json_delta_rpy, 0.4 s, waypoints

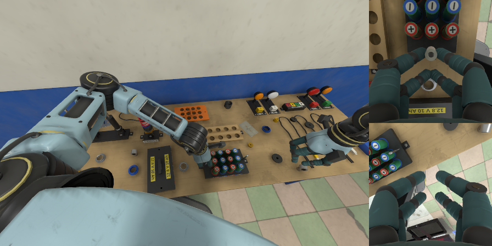R 391 -301 1039, 0 0 -100, -2 -100 0, 14, tips 18 -15 131, 19 15 131, -19 15 131, -19 -14 131. L 328 -1 918, 14 -25 -96, -90 -43 -2, 9, tips 19 13 131, 19 -12 131, -19 -5 130, -19 6 130. Base. Camera 122 22 1447, 55 19 -81, 32 -95 0

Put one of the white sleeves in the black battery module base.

{"right": {"position": {"x": 0.0, "y": 0.1, "z": 0.0}, "grip": 0.13, "thumb": {"thumb_x": 0.0, "thumb_y": -0.2, "thumb_z": 0.1}, "index": {"index_x": 0.0, "index_y": 1.1, "index_z": 0.4}, "middle": {"middle_x": 0.0, "middle_y": 0.0, "middle_z": -0.5}, "ring": {"ring_x": 0.0, "ring_y": 0.2, "ring_z": -0.1}}, "left": {"position": {"x": -0.1, "y": -0.1, "z": -36.4}, "grip": 0.00, "thumb": {"thumb_x": 0.0, "thumb_y": -9.5, "thumb_z": -3.4}, "index": {"index_x": 0.0, "index_y": 15.8, "index_z": -6.6}, "middle": {"middle_x": 0.0, "middle_y": 11.4, "middle_z": -5.8}, "ring": {"ring_x": 0.0, "ring_y": -11.4, "ring_z": -5.8}}, "base": {"forward": 0.1, "left": 0.0, "turn_left": 0.0}}
